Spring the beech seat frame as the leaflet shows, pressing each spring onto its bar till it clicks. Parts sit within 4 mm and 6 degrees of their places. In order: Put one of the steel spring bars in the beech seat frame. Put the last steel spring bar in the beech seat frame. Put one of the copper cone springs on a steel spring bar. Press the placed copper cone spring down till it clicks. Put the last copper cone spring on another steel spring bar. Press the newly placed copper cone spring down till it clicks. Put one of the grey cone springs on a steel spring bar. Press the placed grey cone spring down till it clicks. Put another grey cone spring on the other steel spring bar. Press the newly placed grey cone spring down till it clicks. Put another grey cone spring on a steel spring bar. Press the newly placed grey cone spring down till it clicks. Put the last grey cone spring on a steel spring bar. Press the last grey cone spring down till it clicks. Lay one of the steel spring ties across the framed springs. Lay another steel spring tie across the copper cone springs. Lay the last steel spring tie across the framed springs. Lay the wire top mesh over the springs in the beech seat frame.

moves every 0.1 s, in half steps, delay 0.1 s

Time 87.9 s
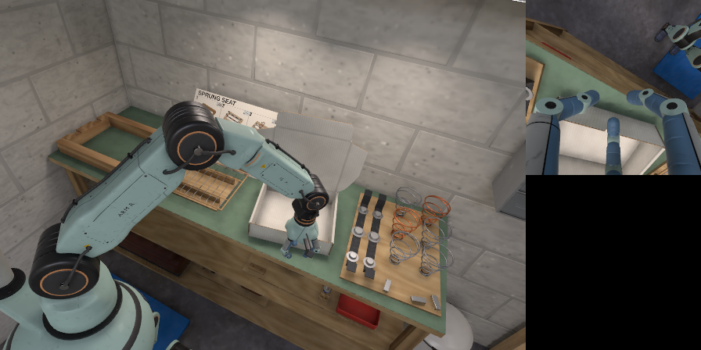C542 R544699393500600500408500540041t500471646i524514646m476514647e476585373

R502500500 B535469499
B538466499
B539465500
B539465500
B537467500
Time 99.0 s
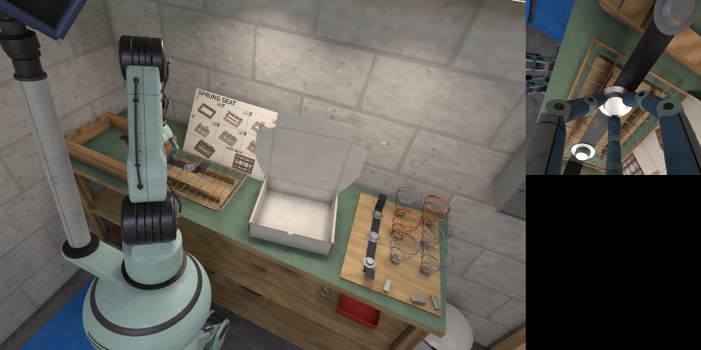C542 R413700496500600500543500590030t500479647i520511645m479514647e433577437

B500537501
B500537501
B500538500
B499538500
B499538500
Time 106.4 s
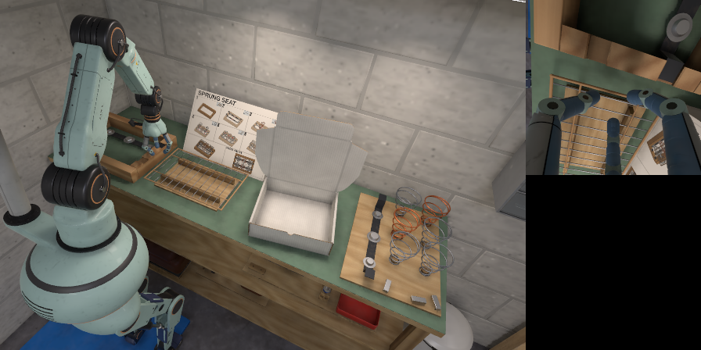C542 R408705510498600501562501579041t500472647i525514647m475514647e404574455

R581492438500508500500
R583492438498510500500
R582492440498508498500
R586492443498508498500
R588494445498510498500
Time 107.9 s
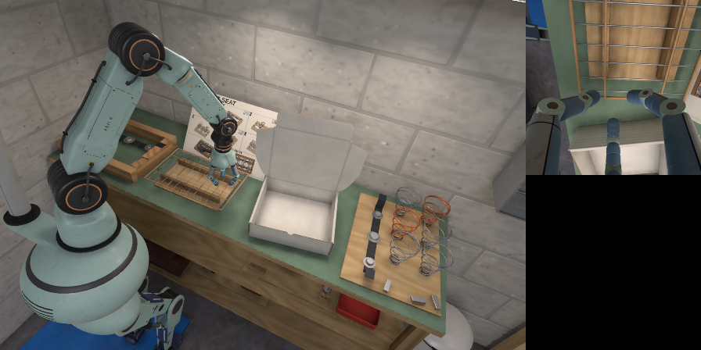C542 R481701466499600500580500560041t500472647i525514647m475514647e435572435

R594500458500508500500
R596500456498508498500
R594502456498508498500
R590500457500510498500
R583500460500508498500
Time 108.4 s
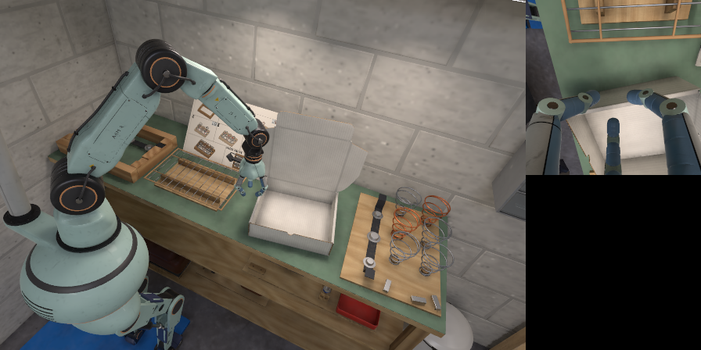C542 R508701455499600500584501554041t500472647i525514647m475514647e449579431

R565500470498506498500
R544502481498504498500
R522500491
R507500497
hold
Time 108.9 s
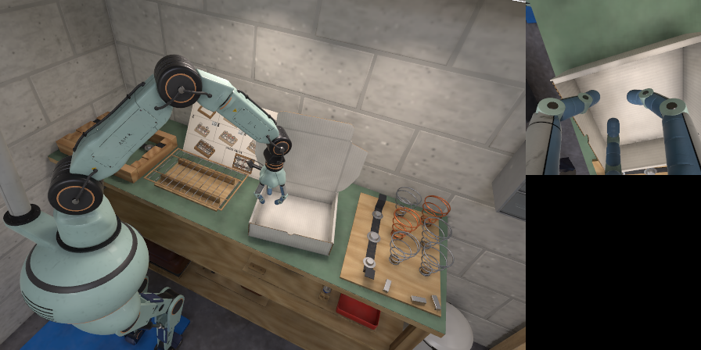C542 R523701448500600500587500550041t500472647i525514647m475514647e457586428

R500500500
hold
B500499500
B500496500
B500492500
B500488500
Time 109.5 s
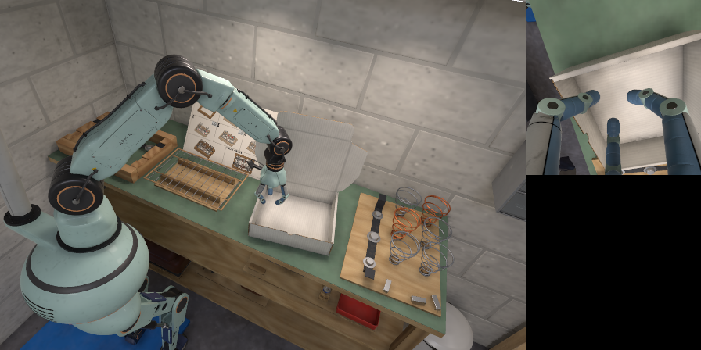C542 R524701447500600500587500550041t500472647i525514647m475514647e458585427

B500485500
B500482500
B500479500
B500476500
B499474500
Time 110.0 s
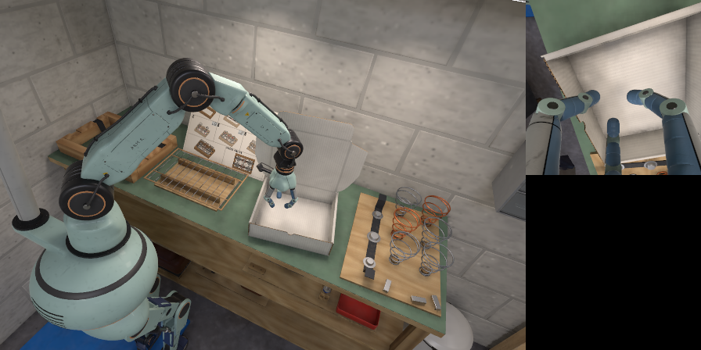C542 R533701443500600500587500550041t500472647i525514647m475514647e466585424

B499471500
B500469500
B500467500
B500465500
B500463500
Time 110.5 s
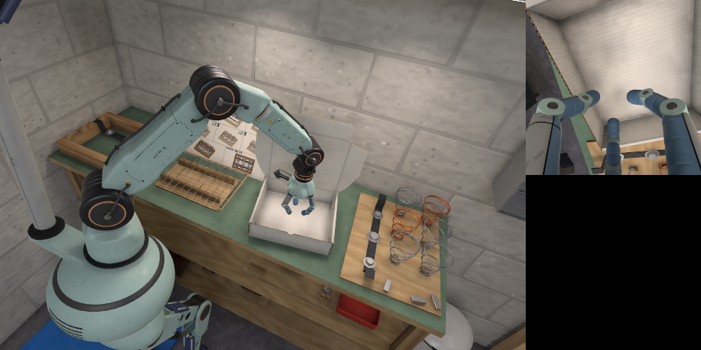C542 R548701436500600500587500550041t500472647i525514647m475514647e480585417

B500462500
B500462500
B500462500
B499461500
B499461500
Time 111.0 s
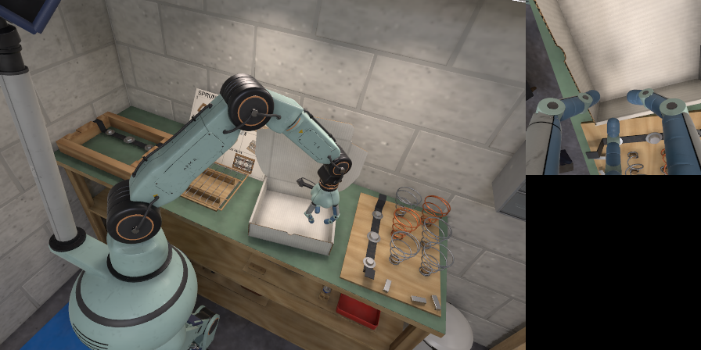C542 R567701427500600500587500550041t500472647i525514647m475514647e499585408

B500462501
B500463501
B500464500
B500466500
B500467500
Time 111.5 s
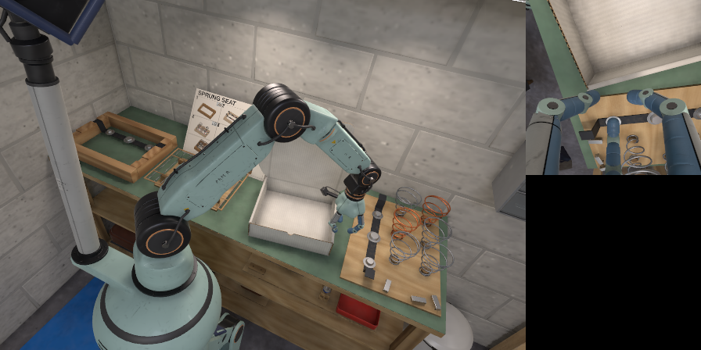C542 R585701419500600500587500550041t500472647i525514647m475514647e518585399

B500469500
B500471500
B499474500
B499476500
B500480500
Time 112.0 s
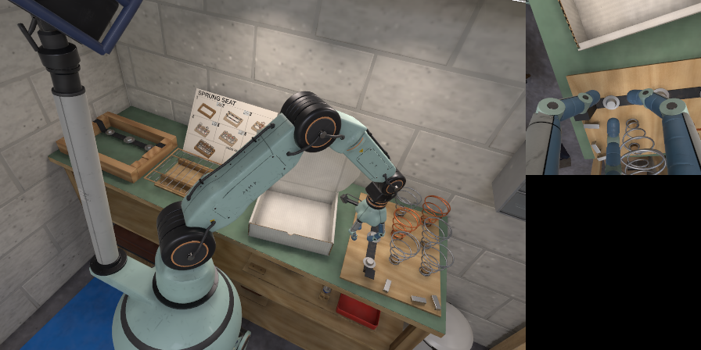C542 R600701412500600500587500550041t500472647i525514647m475514647e532585392

B500483500
B500486500
B500489500
B500492500
hold
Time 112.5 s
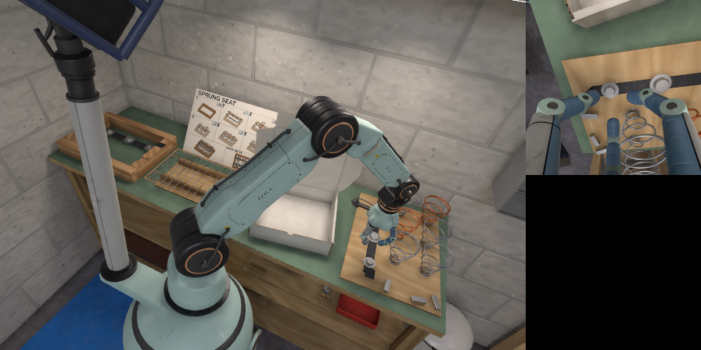C542 R607701408500600500587500550041t500472647i525514647m475514647e541585389

hold
hold
hold
hold
R503488505
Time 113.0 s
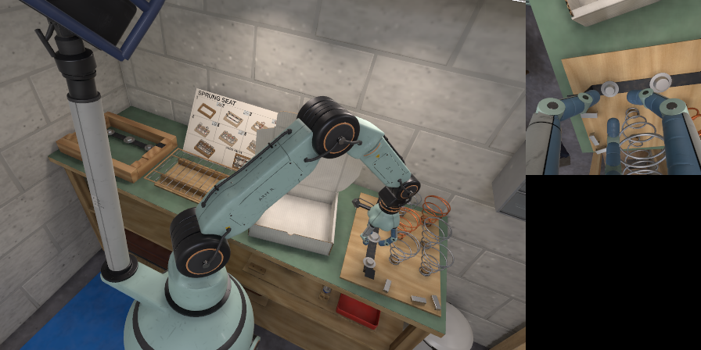C542 R607701408500600500587500550041t500472647i525514647m475514647e541585388

R508476511
R521478532500504500500
R538490555500506500500
R550498569500506500500
R551504573500506500500
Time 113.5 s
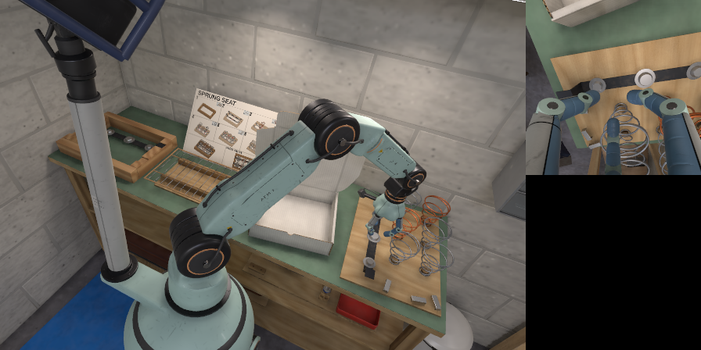C542 R615697419500600500588500547041t500472647i525514647m475514647e544591392

R546522566500506500500
R538542557502506498500
R523560534502504498500
R508566511
R500554500
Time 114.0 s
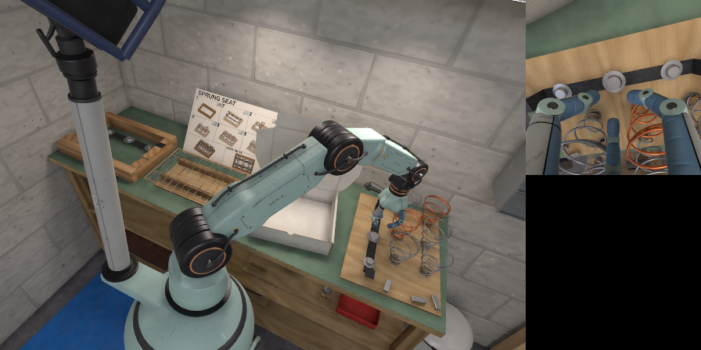C542 R623709431500600500590500543041t500472647i525514647m475514647e552608399

R500534500
R500516500
R500506500500500500500
hold
hold
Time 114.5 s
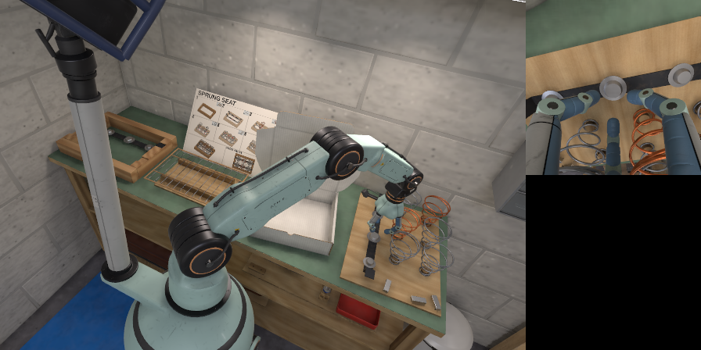C542 R623713431500600500590500543041t500472647i525514647m475514647e553610399

R498518498
R498536498
R500542500
R500540500
R498538500502500500500
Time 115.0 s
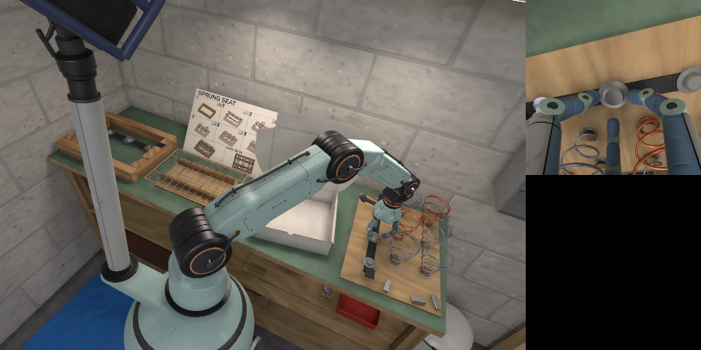C542 R623721431500600500590500543041t500472647i525514647m475514647e554614400

R500530500
R502518500
hold
hold
Rt500506500i496498500m505498500
hold
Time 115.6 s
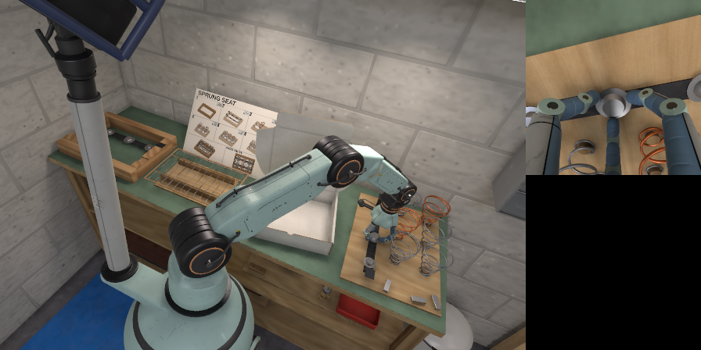C542 R623726431500600501590500543041t500472647i525514646m475514647e556617400

Rt500506500
Rt500506500i495498500m505497500
R498504500t500504500i499500500m501499500
Rt500507497i491496496m509495496
Rt500513494i484491492m516490492
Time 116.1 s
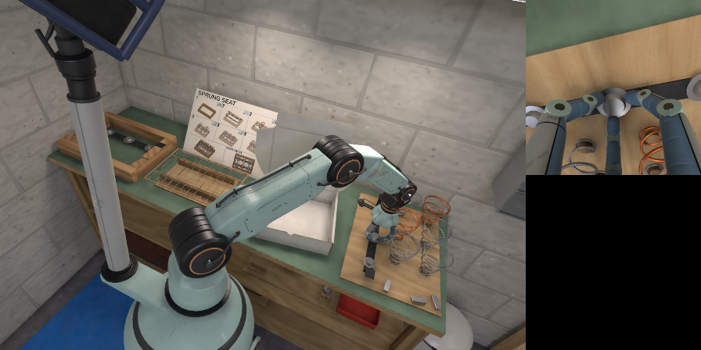C542 R623725431500600501590500543034t500478647i523513647m477514647e556617400

Rt500517491i478487488m522487488
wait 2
R500502500
R500490500
R500472500
R500444500
R498422498
R497406495
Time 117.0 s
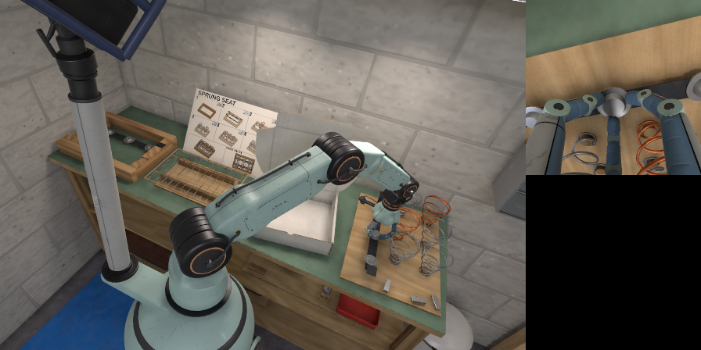C542 R623718431500600501590500543034t500478647i523513647m477514647e553610399

R490402486500498500500
R471422463500494500500
R453444440500490500500
R439470426498488502500
R435488421498488502500
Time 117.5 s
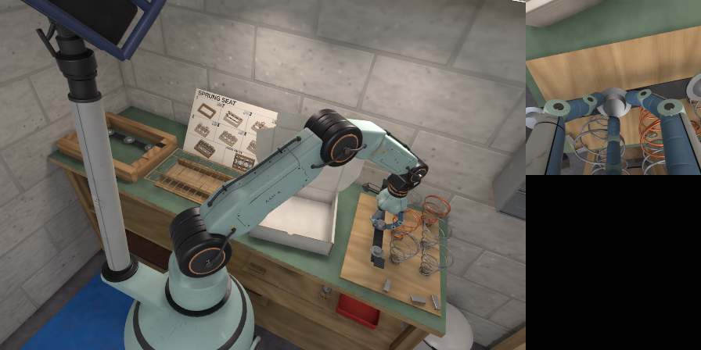C542 R617699423500600501588499547034t500478647i523513647m477514647e546594394

R434496421500486502500
R429496422500486502500
R420498431500484500500
R411498446500482500500
R404498467498480502500
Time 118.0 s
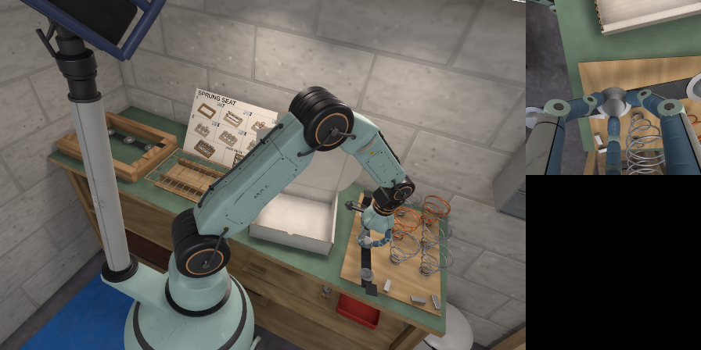C542 R598698402500600501581499558034t500478647i523513647m477514647e534578385

R401498488498480502500
R397498512500478502500
R402498531500478502500
R406498544498480502500
R409498552500480502500
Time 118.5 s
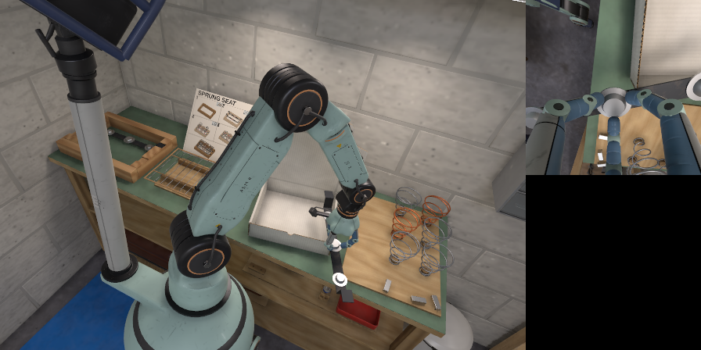C542 R571698401501600501568499573034t500478647i523513647m477514647e519567384

R410498557500480502500
R412500557500480502500
R412500557502482502500
R412498557502482502500
R412498557500480500500
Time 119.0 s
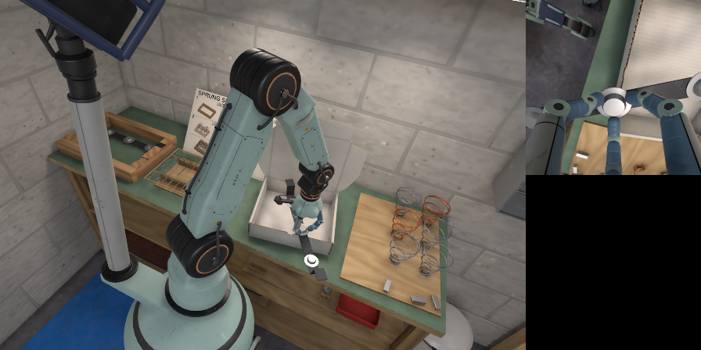C542 R546698415500600500554500584034t500478647i523513647m477514647e506563388

R410500557500480500500
R412498559502480502500
R412498557502480502500
R412500557502480502500
R410500559500480502500
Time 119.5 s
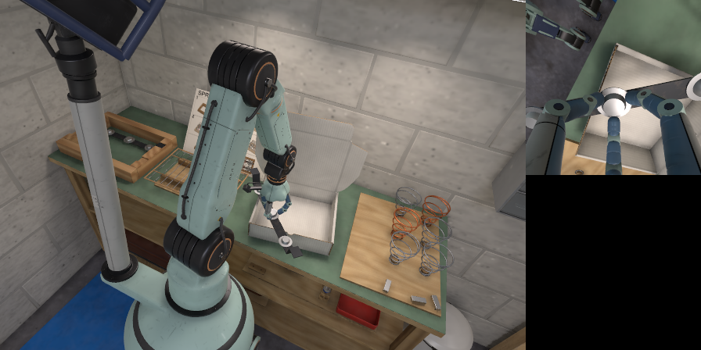C542 R522698430500600500537500593034t500478647i523513647m477514647e497562392

R412500559500482502500
R412500559502482502500
R412498559502480500500
R412498559502480500500
R410500559500480502500
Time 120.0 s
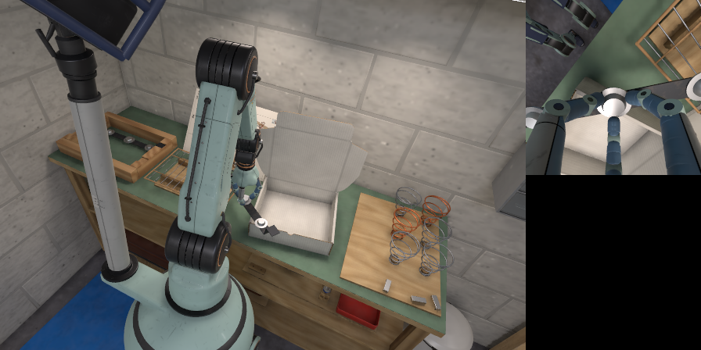C542 R497699445501600500519500598034t500478647i523513647m477514647e489563399

R410500559500482502500
R410500559502480502500
R412500559502480502500
R412500559500480502500
R409500561500480502500
